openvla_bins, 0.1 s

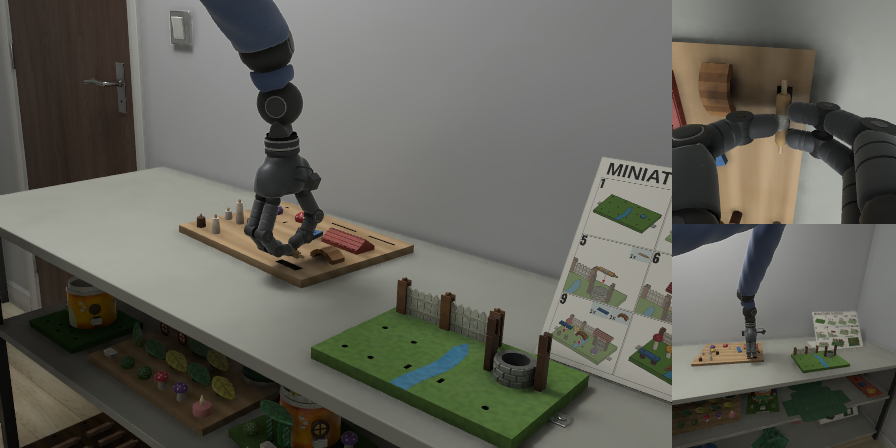R -87 47 1281, 3 94 33, -74 24 -63, 6, tips 0 -17 159, 15 12 160, -15 12 160. Base. Camera 475, 2 -95 -30

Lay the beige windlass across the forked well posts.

128 126 127 128 128 128 0 128 128 128 128 128 128 128 128 128 128 128 128
